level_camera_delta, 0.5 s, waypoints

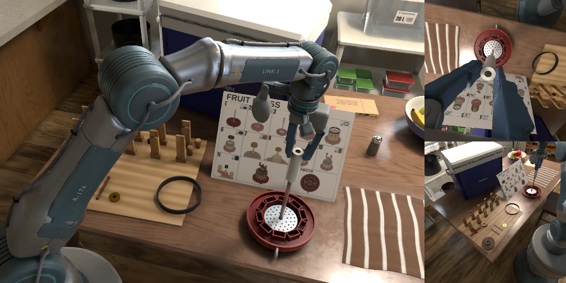R 217 626 660, 0 100 0, -94 0 35, 27. Base. Camera 1706, 2 67 74, 100 -2 0

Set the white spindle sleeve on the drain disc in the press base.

R500523500500500500474 B500500500
